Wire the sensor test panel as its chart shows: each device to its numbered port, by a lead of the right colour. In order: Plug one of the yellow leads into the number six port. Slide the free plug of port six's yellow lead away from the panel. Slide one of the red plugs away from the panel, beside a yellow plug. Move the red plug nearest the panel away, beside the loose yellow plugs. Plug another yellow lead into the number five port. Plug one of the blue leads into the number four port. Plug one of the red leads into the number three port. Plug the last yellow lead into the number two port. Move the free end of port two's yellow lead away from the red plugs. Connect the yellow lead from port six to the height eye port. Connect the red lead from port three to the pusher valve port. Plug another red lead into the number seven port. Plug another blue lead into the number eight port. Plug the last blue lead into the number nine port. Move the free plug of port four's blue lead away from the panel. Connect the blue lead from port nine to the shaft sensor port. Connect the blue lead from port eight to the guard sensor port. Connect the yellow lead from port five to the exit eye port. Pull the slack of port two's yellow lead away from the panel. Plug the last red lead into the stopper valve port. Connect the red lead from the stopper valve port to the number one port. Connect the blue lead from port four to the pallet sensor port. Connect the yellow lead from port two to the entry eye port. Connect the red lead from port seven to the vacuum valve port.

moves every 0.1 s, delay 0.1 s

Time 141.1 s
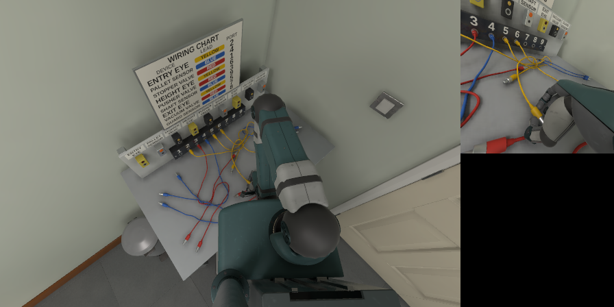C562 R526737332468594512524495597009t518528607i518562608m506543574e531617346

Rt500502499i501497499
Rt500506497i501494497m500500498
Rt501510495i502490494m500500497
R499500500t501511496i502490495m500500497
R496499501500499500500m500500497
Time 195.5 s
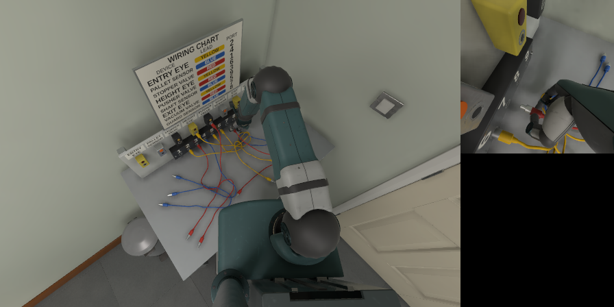C562 R507725401439580498572556540003t519533607i518558609m507545562e528592342

R498501501500500500500
hold
hold
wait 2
R498500504499498500500
R495499508499497499500
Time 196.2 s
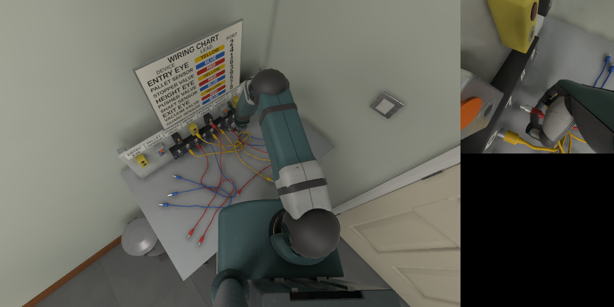C562 R505726402439580498572556541003t519533607i518558609m507545562e528593343

R494499508
R495500507499499500500
R495500507
R496500505
R497500504i501494496
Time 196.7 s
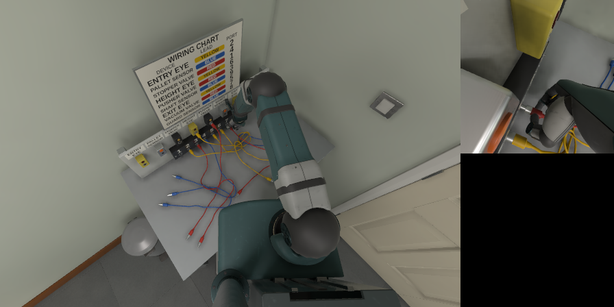C562 R503726405440580494571556542003t518533607i518558609m507545562e526596343

Rt501505497i501493496
Rt502506497i502492496
R499499502t502507496i502491495
Rt502508496i502490495
Rt502510495i501489494
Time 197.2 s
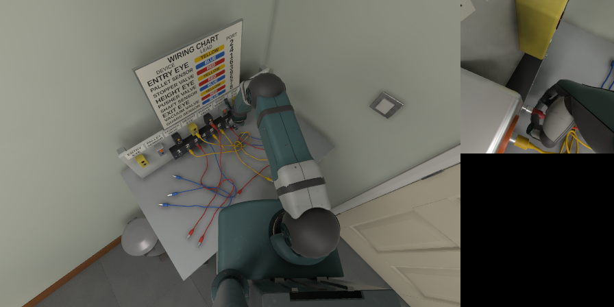C562 R502726406440580494571556542003t518533606i519558608m507545562e526597343

hold
hold
R498499503t503515491i503485490m500500501
R497498505t503519489i504482488
R496497507t504520488i505481487
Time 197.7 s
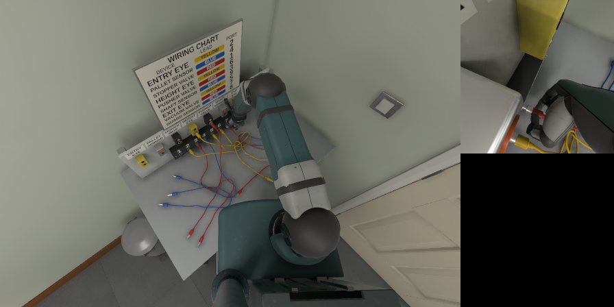C562 R502726406440580494571556542003t518534606i518557608m507545562e526597343

R495497508
R493498510
R493499511
R494499510
Rt504519489
